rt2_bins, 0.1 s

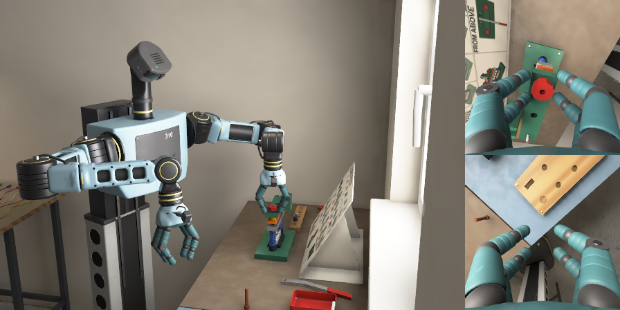R 445 -277 990, 16 -6 -99, -34 -94 1, 31, tips 19 -24 131, 19 24 131, -19 24 131, -19 -24 131. L 405 221 955, 0 1 -100, -81 -58 0, 35, tips 18 28 132, 19 -24 131, -19 -23 131, -19 24 131. Base. Camera 1299 -1157 1581, -59 77 -26, 80 60 -2

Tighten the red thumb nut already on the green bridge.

0 127 128 128 128 128 128 182 128 128 128 128 128 128 128 128 128 128 128 128 127 128 128 128 128 128 189 128 126 128 128 131 128 128 130 128 128 126 128 128 128 128
